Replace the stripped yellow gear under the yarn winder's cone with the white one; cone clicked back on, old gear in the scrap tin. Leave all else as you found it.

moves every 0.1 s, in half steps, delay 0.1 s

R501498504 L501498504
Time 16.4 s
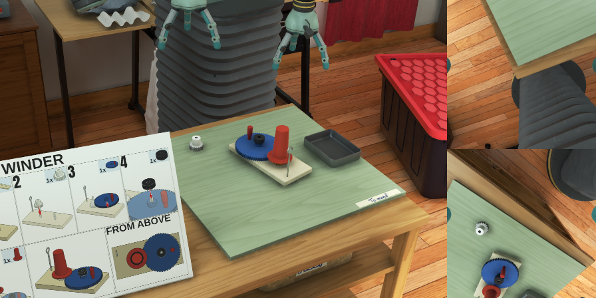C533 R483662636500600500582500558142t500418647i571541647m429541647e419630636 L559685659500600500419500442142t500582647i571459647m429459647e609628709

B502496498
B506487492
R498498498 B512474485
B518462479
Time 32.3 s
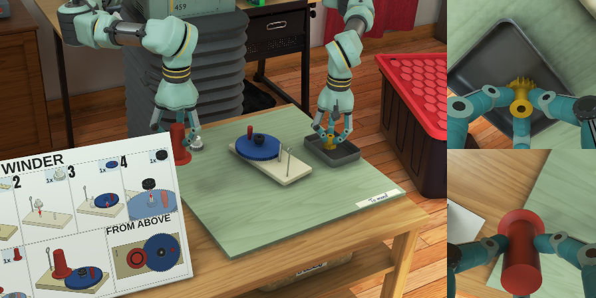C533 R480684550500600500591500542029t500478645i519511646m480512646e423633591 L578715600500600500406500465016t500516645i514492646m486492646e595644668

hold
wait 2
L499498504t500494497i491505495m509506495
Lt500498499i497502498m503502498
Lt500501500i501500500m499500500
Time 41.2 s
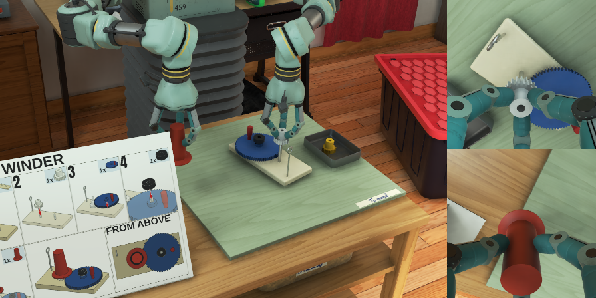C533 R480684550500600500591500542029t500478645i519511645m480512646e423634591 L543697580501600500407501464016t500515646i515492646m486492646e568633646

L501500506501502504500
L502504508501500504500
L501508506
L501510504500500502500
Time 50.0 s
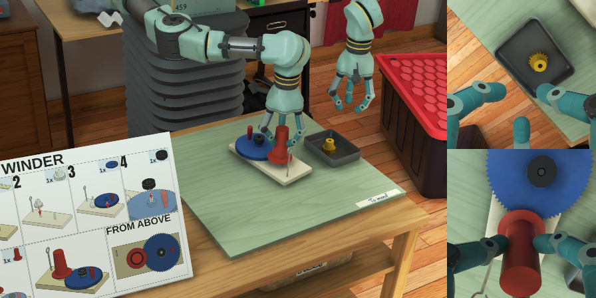C533 R543703580500600499591500542029t500478645i519510644m480511645e476646604 L586687600500600501407500464035t500526646i523487647m478487646e596627669

R495496503500500502500
R495494503
hold
R495494503
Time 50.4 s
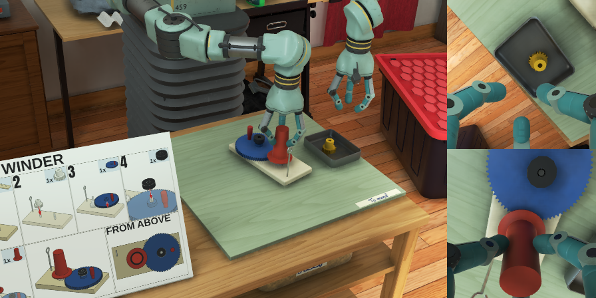C533 R543703580499600499591501542029t500478645i519510645m480511645e476645604 L586687599500600501407500464035t500526646i523487647m478487646e596627670

Rt500513495i483491492m518490491
Rt500514494i481490490m520489489
Rt500516493i479488488m523487487
Rt500513494i483490491m519490490
Rt500504499i494497498m507496498
Rt500499500i501500500m499500500
Rt500498500i502501500m498501500
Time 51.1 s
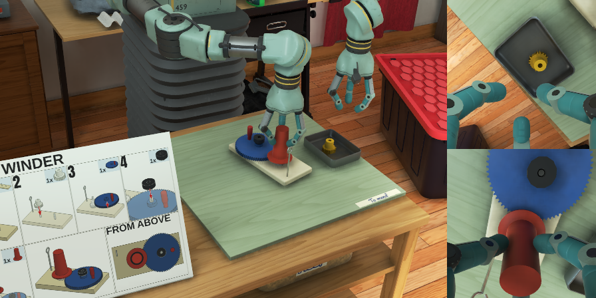C533 R543702580499600499591501542031t500476646i520511645m478512646e476645604 L586687600500600501407500464035t500526646i523487647m478487646e596627670

Rt500497500i503502500m498501500
R496496503t500496500i503502500m497502500
R496492501t500492501i508505501m493505500
R496478503t500492501i508505501
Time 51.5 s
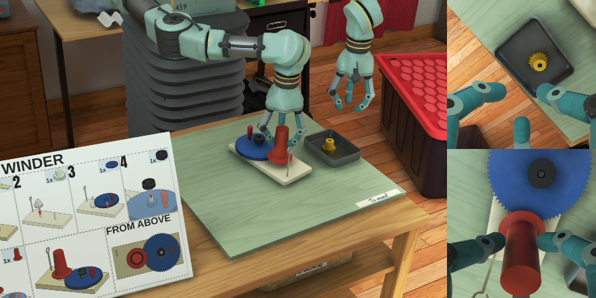C533 R542702580499600499591501542041t500471646i524514645m474515646e476645604 L586687600500600501407500464035t500526646i523487647m478487646e596627670

R496460503
R496436503t500497500
R491420506t500498500
R475414519
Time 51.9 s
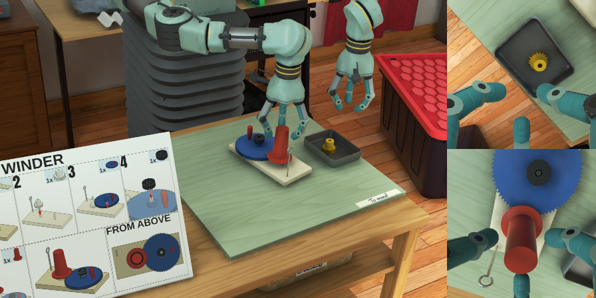C533 R542692580499600499591501542054t500465646i530517646m470518646e475638604 L586687600500600501407500464035t500526646i523487647m478487646e596627670

R458420535
R444436546
R441450549
R450466543
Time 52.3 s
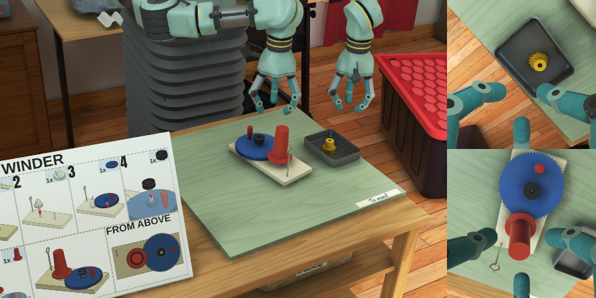C533 R534680588500600498591501542054t500465646i530517646m469518646e465632598 L586687600500600501407500464035t500526646i523487647m478487646e596627670

R462476532
R477488519
hold
R497498505
